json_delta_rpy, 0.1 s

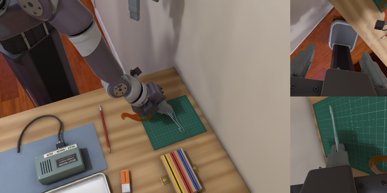R 504 -12 28, 52 45 -73, -42 -61 -67, 1. L 329 120 265, 0 0 -100, 0 -100 0, 94. Camera 684 -431 740, -31 48 -82, 84 55 1

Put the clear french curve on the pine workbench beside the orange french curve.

{"right": {"position": {"x": 0.2, "y": 0.3, "z": 0.1}, "rotation": {"roll": 0.1, "pitch": -0.1, "yaw": 0.0}, "grip": 0.13}}
